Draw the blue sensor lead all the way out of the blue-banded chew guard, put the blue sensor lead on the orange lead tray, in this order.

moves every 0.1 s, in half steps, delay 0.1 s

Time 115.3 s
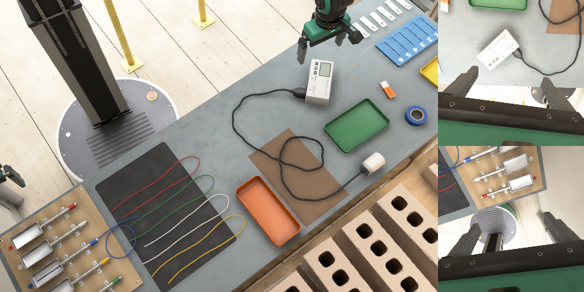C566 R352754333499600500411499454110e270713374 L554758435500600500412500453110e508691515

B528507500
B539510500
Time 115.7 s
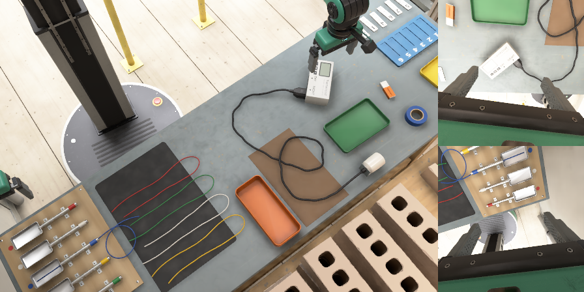C566 R361754323499600500411499454110e277713365 L562757425500600500412500453110e515692507

B536509500
B525506500
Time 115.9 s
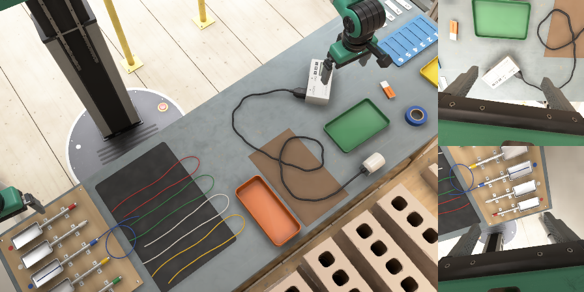C566 R368755315499600501411499454110e284713358 L570759417500600501412500453110e521691500

B511503500
hold
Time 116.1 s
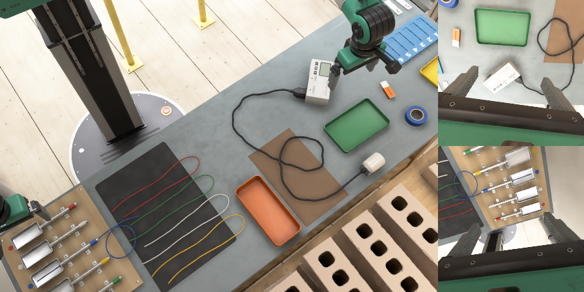C566 R371755312499600500411499454110e287713354 L573758414500600501412500453110e526691496

hold
hold
